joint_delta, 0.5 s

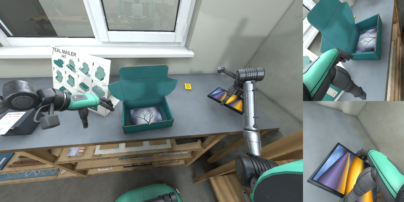R joints 24 28 22 107 -4 -101 36, 468 -533 877, 0 -2 -100, 46 -89 2, 96, tips 16 -23 117, 21 117 117, 4 117 120, -13 117 116, -28 108 100. L joints 59 68 -53 127 80 -56 -3, 443 135 902, 5 -6 -100, -56 82 -7, 96, tips 15 12 123, 21 -105 124, 4 -106 125, -12 -107 121, -29 -104 102. Torso joints 209. Base. Head -12 36. Camera 158 -18 1259, 68 -16 -72, -20 -98 3

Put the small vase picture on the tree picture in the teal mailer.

R420468482653609491401500t497513504i500482506m501489502r501494502l500500500 L499500500500500501500499t500500500i500499500m500500500r500500500l500500500 B500500500
